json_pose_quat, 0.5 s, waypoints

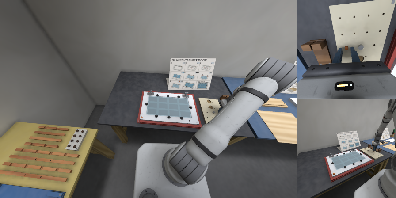R 444 -430 52, -1 0 -100, 6 100 0, 27. Base. Camera 0 152 738, 63 2 -78, 3 -100 0
{"arm": {"position": [0.444, -0.430, 0.052], "rotation": [0.004, -0.032, -0.999, -0.002], "gripper": 0.027}, "base": [0.000, 0.000, 0.000]}

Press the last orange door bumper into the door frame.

{"arm": {"position": [0.445, -0.430, 0.035], "rotation": [0.002, -0.032, -0.999, -0.002], "gripper": 0.021}}
